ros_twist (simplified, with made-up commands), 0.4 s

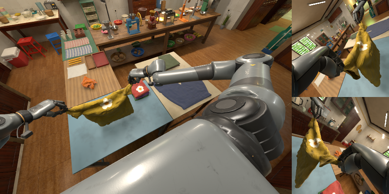R 548 -160 418, 21 20 -96, 67 68 29, 0, tips 16 50 119, 25 59 125, 6 53 123, -13 51 121. L 540 272 412, 19 -22 -96, -63 72 -29, 0, tips 16 -45 121, 24 -54 124, 6 -57 124, -13 -51 121. Base. Camera 113 -32 917, 49 -25 -83, -46 -89 0

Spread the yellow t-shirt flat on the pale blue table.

right_twist: {linear: {x: 0.038, y: 0.013, z: 0.032}, angular: {x: 0.06, y: -0.05, z: 0.00}}
right_gripper: {position: 0.000}
right_thumb: {thumb_x: 0.000, thumb_y: 0.000, thumb_z: 0.000}
right_index: {index_x: 0.000, index_y: 0.000, index_z: 0.000}
right_middle: {middle_x: 0.000, middle_y: 0.000, middle_z: 0.000}
right_ring: {ring_x: 0.000, ring_y: 0.000, ring_z: 0.000}
left_twist: {linear: {x: 0.042, y: 0.049, z: 0.033}, angular: {x: -0.05, y: -0.04, z: 0.08}}
left_gripper: {position: 0.000}
left_thumb: {thumb_x: 0.000, thumb_y: 0.000, thumb_z: 0.000}
left_index: {index_x: 0.000, index_y: 0.000, index_z: 0.000}
left_middle: {middle_x: 0.000, middle_y: 0.000, middle_z: 0.000}
left_ring: {ring_x: 0.000, ring_y: 0.000, ring_z: 0.000}
cmd_vel: {linear: {x: 0.000, y: 0.000}, angular: {z: 0.000}}
